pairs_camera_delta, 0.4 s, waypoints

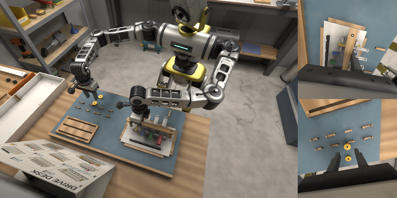R -321 -12 873, 0 62 79, -95 -24 20, 44. L -41 114 759, 1 61 79, 31 -75 58, 21. Base. Camera 771, -1 -62 -79

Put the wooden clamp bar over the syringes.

R: position x=+0 y=+0 z=+0 | L: position x=+0 y=+4 z=+6 rotation rx=+0.0 ry=+0.0 rz=-0.1 grip=-21 | base forward=+0 left=+0 turn_left=+0.0
